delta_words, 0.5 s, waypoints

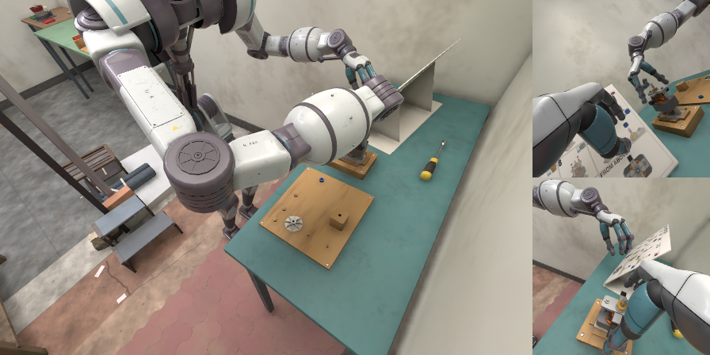R 238 572 665, -20 97 16, 64 0 77, 82, tips 21 -11 152, 21 127 154, 9 55 92. L 308 567 872, 22 79 -57, -27 61 74, 40, tips 21 -28 153, 30 -88 154, 6 -89 154. Base. Camera 1524, -9 76 65, 99 12 0

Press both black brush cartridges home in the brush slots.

R left 1 down 22 close 1t500500500i500500500m500500500 L right 0 close 1t500500500m500500500
